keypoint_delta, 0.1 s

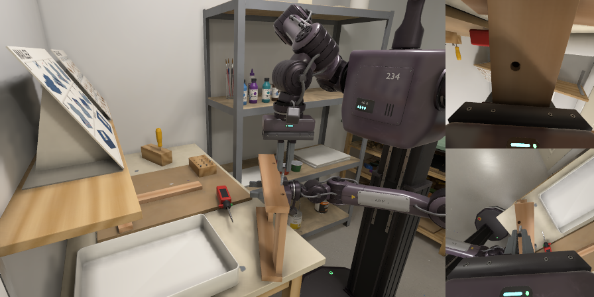R 147 259 558, 0 100 0, -100 0 6, 8. L 102 444 764, -100 -1 7, -7 0 -100, 59. Base. Camera 574, 0 36 93, 100 1 0

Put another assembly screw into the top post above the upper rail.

R497511496498499504514500503 L502507499500499510499503490 B500500500
